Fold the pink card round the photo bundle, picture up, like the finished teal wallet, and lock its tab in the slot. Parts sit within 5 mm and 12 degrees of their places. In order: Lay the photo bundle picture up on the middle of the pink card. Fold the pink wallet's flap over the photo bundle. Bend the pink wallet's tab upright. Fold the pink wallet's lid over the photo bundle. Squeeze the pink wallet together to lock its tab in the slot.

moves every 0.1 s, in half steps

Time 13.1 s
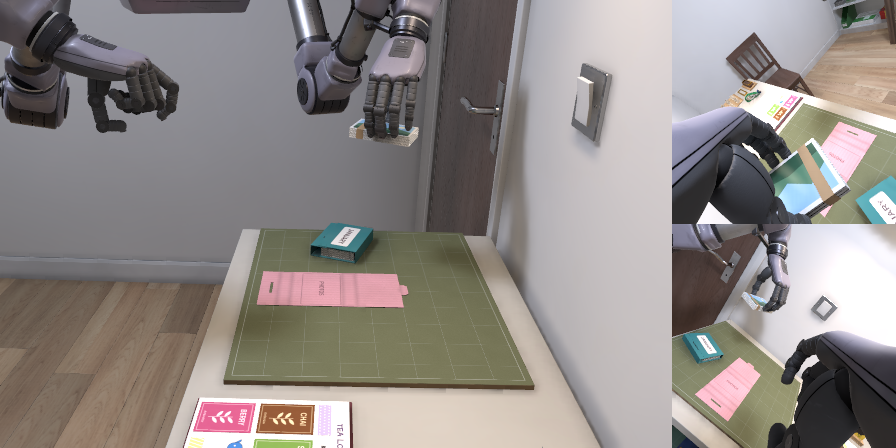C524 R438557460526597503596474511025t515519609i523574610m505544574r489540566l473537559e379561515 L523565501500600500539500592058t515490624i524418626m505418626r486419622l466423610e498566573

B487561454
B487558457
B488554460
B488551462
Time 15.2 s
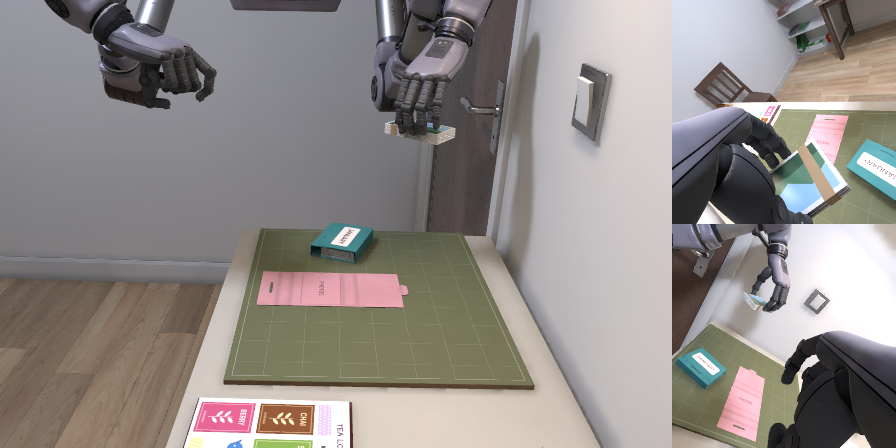C524 R444558490525597496595474483025t515519609i523574610m505544574r489540566l473537559e403561561 L537566507500600500563500578058t516491625i524418626m505418625r486420621l466423610e534567583

R500534500e500536500 L500534500e500534498
R500544500e500542500 L500544500e500542502
R500552500e500546504 L500552500e500546506
R500554500e502546504 L500552500e500546506
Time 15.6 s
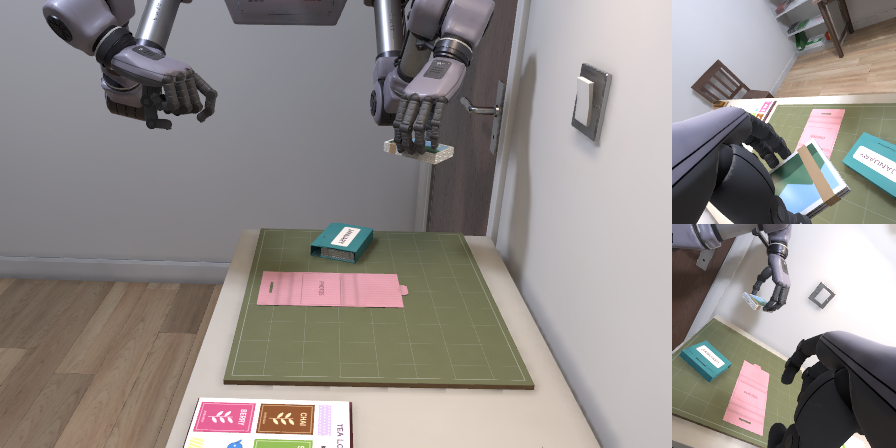C524 R444567490525597496595474483025t515519609i523574610m505544574r489540566l473537559e403570561 L537575507500600500563500578058t515491625i524418626m505418625r486420621l466423610e534576583

R500544500e500542502 L500544500e500542502
R500540500e500540500 L500538500e500540500
R500536500e500540498 L500536500e500540498
R500542500e500542500 L500540500e500542500
